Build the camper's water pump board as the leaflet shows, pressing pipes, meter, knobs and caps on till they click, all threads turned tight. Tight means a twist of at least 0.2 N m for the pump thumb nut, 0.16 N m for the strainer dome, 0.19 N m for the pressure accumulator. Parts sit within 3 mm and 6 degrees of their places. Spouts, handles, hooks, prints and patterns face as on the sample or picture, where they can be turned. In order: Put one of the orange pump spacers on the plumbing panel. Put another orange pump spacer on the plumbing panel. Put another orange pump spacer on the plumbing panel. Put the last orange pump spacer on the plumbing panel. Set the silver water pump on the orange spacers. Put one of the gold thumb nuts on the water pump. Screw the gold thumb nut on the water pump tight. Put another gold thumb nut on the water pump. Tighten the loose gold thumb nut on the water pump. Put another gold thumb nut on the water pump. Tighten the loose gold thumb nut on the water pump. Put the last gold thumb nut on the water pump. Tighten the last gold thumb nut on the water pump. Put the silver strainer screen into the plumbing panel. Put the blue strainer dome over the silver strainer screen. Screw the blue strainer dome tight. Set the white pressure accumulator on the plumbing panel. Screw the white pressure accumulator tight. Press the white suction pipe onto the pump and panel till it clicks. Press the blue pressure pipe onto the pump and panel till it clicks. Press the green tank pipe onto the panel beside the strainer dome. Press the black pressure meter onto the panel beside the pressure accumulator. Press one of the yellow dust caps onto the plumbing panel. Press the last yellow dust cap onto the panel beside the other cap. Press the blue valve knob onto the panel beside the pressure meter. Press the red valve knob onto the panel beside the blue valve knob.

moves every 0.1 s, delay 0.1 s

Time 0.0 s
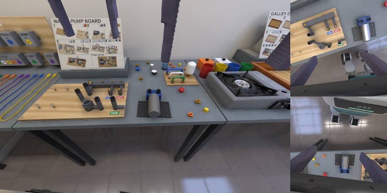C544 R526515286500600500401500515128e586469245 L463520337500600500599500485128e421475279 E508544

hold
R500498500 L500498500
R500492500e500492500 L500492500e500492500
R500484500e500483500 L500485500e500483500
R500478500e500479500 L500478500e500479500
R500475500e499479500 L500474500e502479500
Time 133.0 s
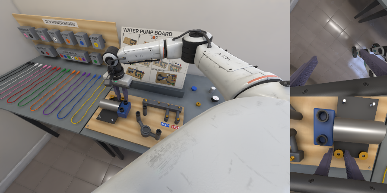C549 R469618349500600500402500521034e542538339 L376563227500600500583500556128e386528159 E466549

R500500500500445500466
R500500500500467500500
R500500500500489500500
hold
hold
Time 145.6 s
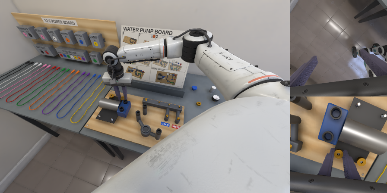C549 R469617349500600500402500517025e543537339 L376562227500600500583500556128e386526159 E466549

R500500500500558500500
R500500500500558500500
R500500500500559500500
R500500500500559500500
R500500500500558500500
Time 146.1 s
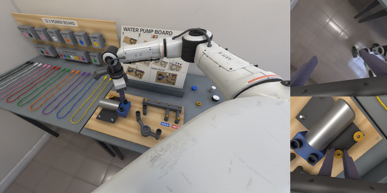C549 R469618349500600500473500596024e542537339 L376562227500600500583500556128e386527159 E466549

R500500500500558500500
R500500500500559500500
R500500500500559500500
R500500500500558500500e501496500
R500500500501558500500
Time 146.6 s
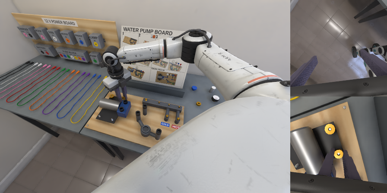C549 R469618349500600500575500566024e542538339 L376562227500600500583500556128e386527159 E466549

R500500500501559500500
R500500500500559500500
R500500500500559500500
R500500500500559500500
R500500500500558500500
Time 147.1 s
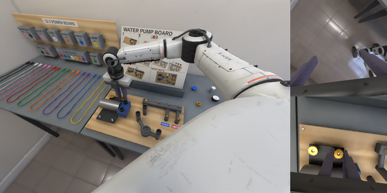C549 R469618349500600500592500460024e542538339 L376563227500600500583500556128e386527159 E466549

R500500500500558500500
R500500500500555500510e500497500
R500500500500534500500
R500500500500511500500
hold
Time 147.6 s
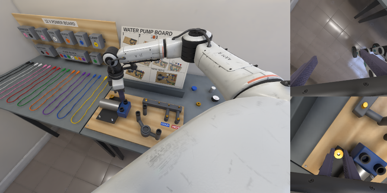C549 R469618349500600500520500402024e542537339 L376563227500600500583500556128e386527159 E466549

hold
hold
hold
hold
R500499500500475500500
R500499500500451500500
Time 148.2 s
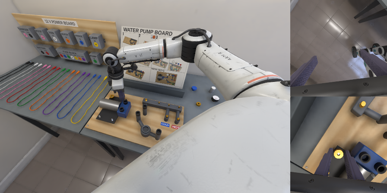C549 R469618349500600500524500403034e542537339 L376563227500600500583500556128e386527159 E466549

R500500500500443500500
R500501500500442500500
R500500500500442500500
R501500500500442500500
R501500500500441500500
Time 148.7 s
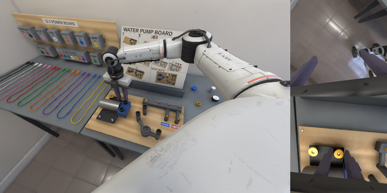C549 R469618349500600500597500477034e542538339 L376563227500600500583500556128e386527159 E466549

R500500500500441500500
R500500500500442500500e501497500
R500500500500442500500
R499500500500442500500
R500501500500442500500
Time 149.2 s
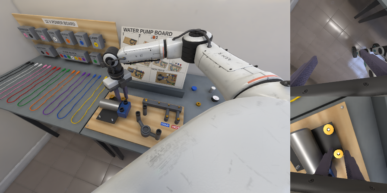C549 R469618349500600500563500578034e542538339 L376563227500600500583500556128e386527159 E466549

R500500500500442500500
R500500500500442500500
R500500500500442500500
R500500500500442500500
R500500500500442500500
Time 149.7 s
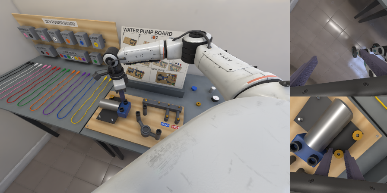C549 R469619349500600500458500591034e543538339 L376563227500600500583500556128e386527159 E466549

R500500500500442500500
R500500501500442500500e500498500
R500500501500441499500
R500499500500441500500
R500500499500442500500
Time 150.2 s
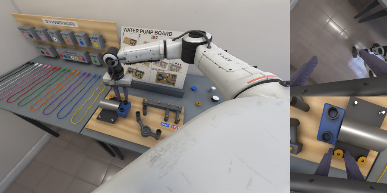C549 R469619349500600500400500501034e542538339 L376563227500600500583500556128e386527159 E466549

R500500500500442500500
R500500500500446500466
R500500500500467500500
R500500500500489500500
hold
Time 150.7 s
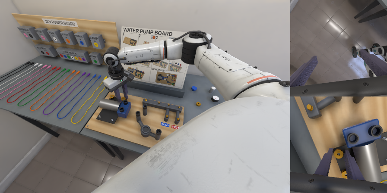C549 R469619349500600500433500425034e543539339 L376563227500600500583500556128e386527159 E466549

hold
hold
R500500500501504500500
R500500500500525500500
R500500500500547500500e499498500
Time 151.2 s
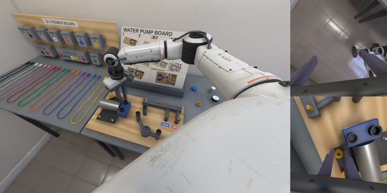C549 R469619349499600500428500431025e543539339 L376563227500600500583500556128e386527159 E466549

R500500500500556500500
R500500500500558500500
R500500500500559500500
R500500500500559500500e500499500
R500500500500558500500
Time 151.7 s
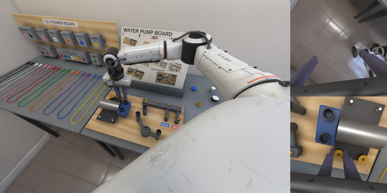C549 R469619349500600501405500531025e543539339 L376563227500600500583500556128e386527159 E466549

R500500500500558500500
R500500500500558500500e499499500
R500500500500559500500
R500500500500559501500
R500500500500558501500
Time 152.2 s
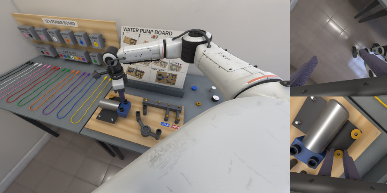C549 R469618349500600500487500599025e542538339 L376563227500600500583500556128e386527159 E466549

R500500500500558500500e499498500
R500500500500559500500
R500500500500559500500
R500500500500558500500
R500500500500558500500
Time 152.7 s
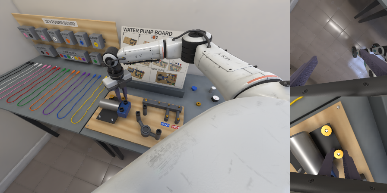C549 R469618349500600500584500555025e542538339 L376563227500600500583500556128e386527159 E466549

R500500500500558500500e501497500
R500500500500559500500
R500500500500559500500
R500500500500558500500
R500500500500554500500
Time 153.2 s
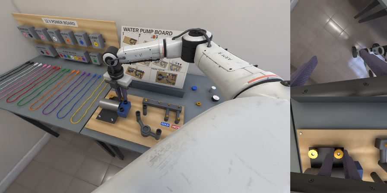C549 R469618349500600500586500449025e542537339 L376563227500600500583500556128e386527159 E466549

R500500500500535500500
R500500500500514500500
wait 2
R500500500500502500510
R500500500500502500508
hold
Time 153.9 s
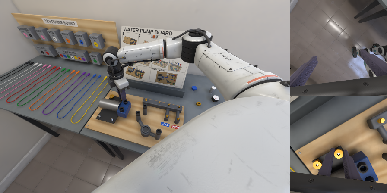C549 R469618349500600500559500419025e542538339 L376563227500600500583500556128e386527159 E466549

hold
hold
hold
R500498500
R500488500
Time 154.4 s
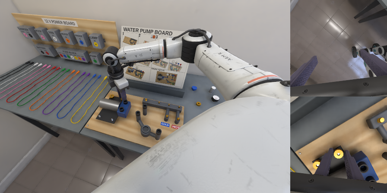C549 R469618349500600500558500418033e542538339 L376563227500600500583500556128e386527159 E466549

R501475500500499500500
R504464500500498500500
R509460500500495500514
R523470500500487500500
R538484499500479500500
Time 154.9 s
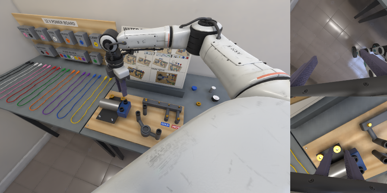C549 R472602349500600500563501423033e546531340 L376563227500600500583500556128e386527159 E466549

R551494499500471500500e549496499
R559498499500466499500e558497494
R563500498499464499500
R563501498499464499500
R563502499500464499500
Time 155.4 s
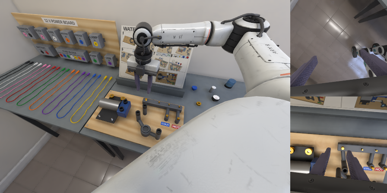C549 R503599348500600500596501472047e574528337 L376562227500600500583500556128e386526159 E466549

R564504498500464499500
R563506498499464499500
R562506499499464499500
R562507499500463499500
R563509498500463499500
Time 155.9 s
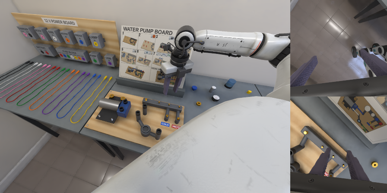C549 R538601347499600500592500540047e605533321 L376562227500600500583500556128e386526159 E466549

R562511498500464499500
R561515499500465499500
R558521499500466499500
R553526499499469500500
R542523499500476500500
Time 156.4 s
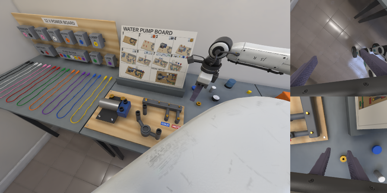C549 R571610346499600500547500588047e624536296 L376562227500600500583500556128e386526159 E466549

R529516499500483499500e506502482
R514508500500491499500
hold
R500500500
hold
R500501500
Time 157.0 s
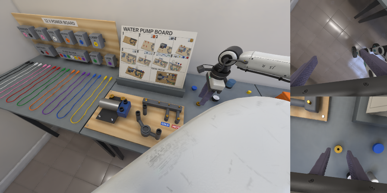C549 R582616346500600500527500596047e627537287 L376562227500600500583500556128e386527159 E466549

R500509500
R499517500
R499520499
R499519500
R499512500
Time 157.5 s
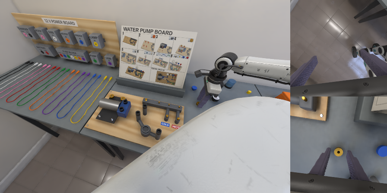C549 R582624346500600500528500596047e627537289 L376562227500600500583500556128e386527159 E466549

hold
hold
R501499500500500500460
R500500500500500500460
R500500500500500500460
hold
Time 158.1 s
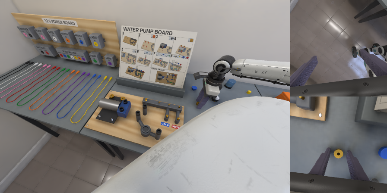C549 R581626346500600500528500596047e627536290 L376562227500600500583500556128e386527159 E466549

R500500500500500500460
hold
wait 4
R496489499500497500500
R489477498500492500500
R473473495500483500500
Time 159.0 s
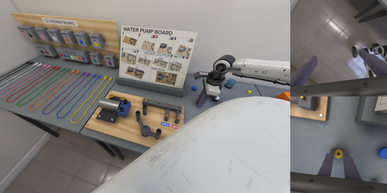C549 R581624346500600500526500597025e627536290 L376562227500600500583500556128e386527159 E466549

R457473493500473500500
R448473491500467500500
R444474490500464500500
R443476490500463500500
R442478489499463500500
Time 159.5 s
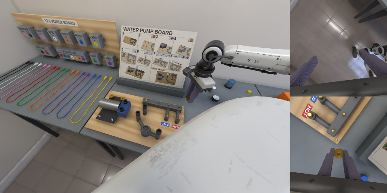C549 R557609342500600501474499597025e621536302 L376562227500600500583500556128e386526159 E466549

R442480489499463500500e464491544 Le500500501
R443482490500463500500e458487542
R443484491500463501500e454486538
R443486490499463501500
R443487490499464501500
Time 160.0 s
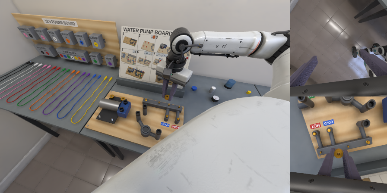C549 R525598336501600501417500555025e599531326 L376563227500600500583500556128e386527159 E466549

R443490489500464501500
R443495489500463501500
R442500490500463501500
R442503490500463501500e442497510
R443504490500463501500
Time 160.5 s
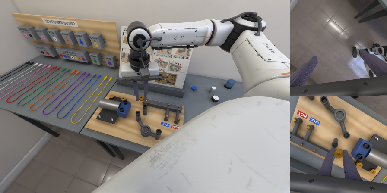C549 R494594330501600500401501487025e568528339 L376563227500600500583500556128e386527159 E466549

R443505490501463501500
R443506490501463501500
R443508491500463501500
R444511491500464501500
R449519492501467501500
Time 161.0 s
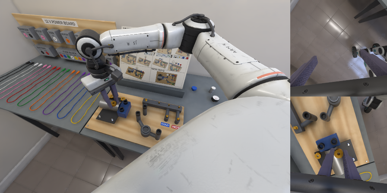C549 R462598324501600500434500425025e535529338 L376563227500600500583500556128e386527159 E466549

R457526494501472501500
R473529496500482501500
R488527499500492501500
R497516502501497501500
R500505502
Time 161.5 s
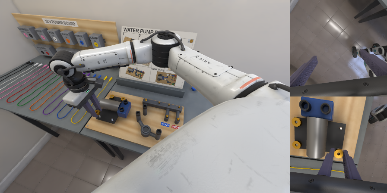C549 R442611320501600499472500404025e516537331 L376563227500600500583500556128e386527159 E466549

hold
hold
R500500500500492500500
R500502500499484500500
R500506500499485500500
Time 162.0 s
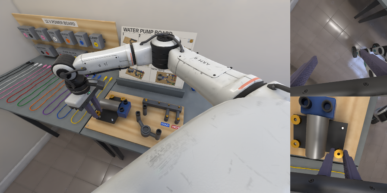C549 R442612321500600501478501402025e516537331 L376563227500600500583500556128e386527159 E466549

R500510501500489500500
R500512501
R500511500
R500507500
R500503500500500500500
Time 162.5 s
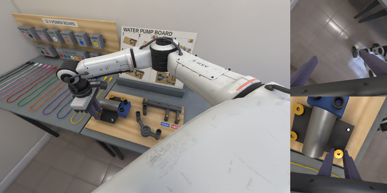C549 R442617321500600500495500400025e516540330 L376563227500600500583500556128e386527159 E466549

hold
hold
R500503500500524500500
R500503500500548500500
R500503500500555500500
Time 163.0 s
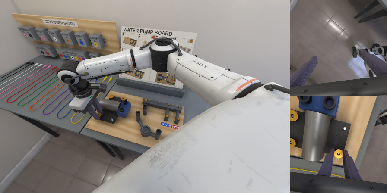C549 R442617321500600500471500404025e516540330 L376563227500600500583500556128e385527159 E466549

R500503500500556500500
R500503500500557500500e500498500
R500503500500557500500
R500503500500557500500
R500503500500557500500
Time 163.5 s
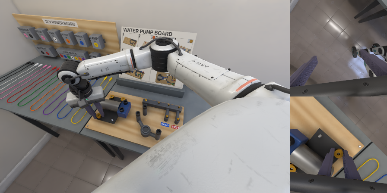C549 R442617321500600500402500479025e516540330 L376563227500600500583500556128e385527159 E466549

R500503500500557500500
R500503500500557500500
R500503500500557500500
R500503500500556500500
R500503500500556500500
